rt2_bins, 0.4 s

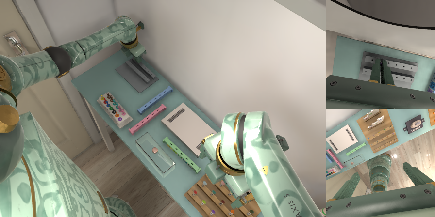R 398 -107 368, 0 0 -100, 0 -100 0, 110. L 491 534 44, 20 4 -98, 24 -97 1, 5. Base. Camera 211 -182 932, 25 43 -87, 88 -48 1

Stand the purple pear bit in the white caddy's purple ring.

0 128 128 128 128 128 128 0 127 128 136 128 128 128 244 128 128 128
